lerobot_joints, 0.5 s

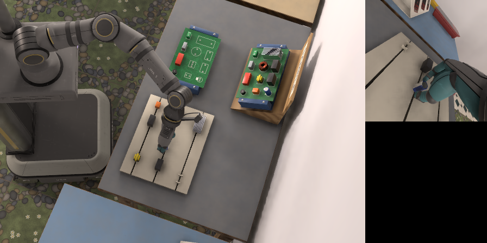R joints -11 72 -66 69 26 67 84, 483 -298 25, 0 0 -100, -53 -85 0, 17, tips 13 19 105, 13 60 106, 5 36 62. Torso joints 498. Base. Camera 437 -818 1687, 6 34 -94, 100 -6 4
{"j1.pos": -10.7, "j2.pos": 72.0, "j3.pos": -66.2, "j4.pos": 69.0, "j5.pos": 25.8, "j6.pos": 67.1, "j7.pos": 83.8, "grip.pos": 21, "thumb_x.pos": 12.5, "thumb_y.pos": 18.8, "thumb_z.pos": 104.8, "index_x.pos": 12.6, "index_y.pos": 59.6, "index_z.pos": 105.6, "middle_x.pos": 5.4, "middle_y.pos": 36.5, "middle_z.pos": 62.5, "t1.pos": 498.0, "forward.pos": 0.0, "left.pos": 0.0, "turn_left.pos": 0.0}

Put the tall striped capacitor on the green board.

{"j1.pos": -10.8, "j2.pos": 72.2, "j3.pos": -66.0, "j4.pos": 69.1, "j5.pos": 25.9, "j6.pos": 66.8, "j7.pos": 84.0, "grip.pos": 9, "thumb_x.pos": 12.5, "thumb_y.pos": 25.8, "thumb_z.pos": 104.8, "index_x.pos": 12.6, "index_y.pos": 53.6, "index_z.pos": 105.6, "middle_x.pos": 5.1, "middle_y.pos": 36.5, "middle_z.pos": 62.8, "t1.pos": 498.0, "forward.pos": 0.1, "left.pos": 0.1, "turn_left.pos": 0.0}
